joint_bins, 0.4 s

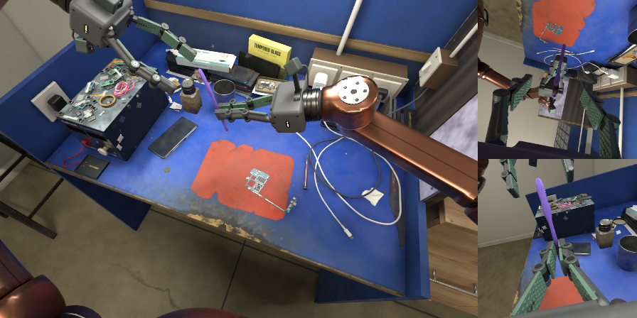R joints 117 51 -87 89 -11 36 -72, 661 184 207, -8 94 -34, 100 9 0, 8. L joints 139 94 -90 85 159 -84 -54, 653 277 304, 7 -82 -57, 100 9 -1, 95. Torso joints 104. Camera 312 24 611, 50 18 -85, 34 -94 0

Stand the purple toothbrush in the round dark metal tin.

128 128 128 128 128 128 128 0 122 127 128 148 127 150 130 102 128
